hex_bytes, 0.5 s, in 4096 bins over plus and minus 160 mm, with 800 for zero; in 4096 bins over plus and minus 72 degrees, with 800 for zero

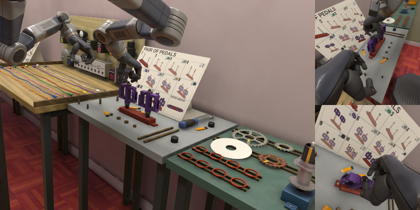R -97 258 1082, 1 100 0, 82 -1 58, 7, tips 18 32 107, 18 63 108, 6 43 74, -10 40 66, -21 39 59. L -318 211 1156, 3 88 -47, -100 0 -6, 14, tips 18 -27 106, 17 -67 108, 6 -44 74, -10 -40 66, -21 -39 60. Base. Camera 390, 3 30 95, 100 -9 0

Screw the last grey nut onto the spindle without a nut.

80D8068078117FE213EDD8008008008008008008008008008008008008008008008057FE800800800800DB7800800800800800800800800800800800800800800800800800800
